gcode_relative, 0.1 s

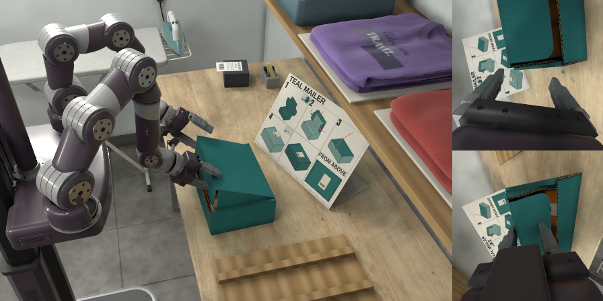R 439 -36 170, 77 1 -64, -64 -1 -77, 48. L 458 187 154, 75 -32 -57, -48 32 -82, 94. Base. Camera 233 -1045 1186, 18 73 -66, 97 -24 0

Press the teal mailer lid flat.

T1 G91 G1 X0.2 Y-1.2 Z-1.7 A0.4 B-1.1 C0.3 S48.0
